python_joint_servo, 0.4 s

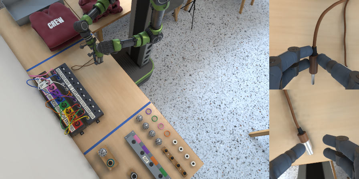R joints -22 -7 104 37 -87 119, 366 -33 813, -14 -4 -99, -3 -100 5, 26, tips 0 -22 145, 12 22 147, -12 21 146. L joints -12 -14 118 37 -83 97, 423 89 866, 27 0 -96, -3 -100 0, 6, tips 0 12 144, 12 -11 146, -12 -12 147. Torso joints 664. Base. Camera 697 696 2020, -29 -22 -93, -77 63 9
right.servo_j([-0.386, -0.118, 1.824, 0.639, -1.526, 2.072])
right.gripper.move(0.026)
right.move_thumb(0.000, -0.022, 0.145)
right.move_index(0.012, 0.022, 0.147)
right.move_middle(-0.012, 0.021, 0.146)
left.servo_j([-0.211, -0.236, 2.061, 0.639, -1.445, 1.696])
left.gripper.move(0.006)
left.move_thumb(0.000, 0.012, 0.144)
left.move_index(0.012, -0.011, 0.146)
left.move_middle(-0.012, -0.012, 0.147)
torso.move(0.664)
base.move(0.000, 0.000, 0.000)

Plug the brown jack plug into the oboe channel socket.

right.servo_j([-0.390, -0.119, 1.817, 0.640, -1.519, 2.073])
right.move_thumb(0.000, -0.021, 0.145)
right.move_index(0.012, 0.021, 0.146)
left.servo_j([-0.213, -0.234, 2.059, 0.633, -1.445, 1.699])
left.gripper.move(0.000)
left.move_thumb(0.000, -0.007, 0.136)
left.move_index(0.012, 0.005, 0.139)
left.move_middle(-0.012, 0.006, 0.139)
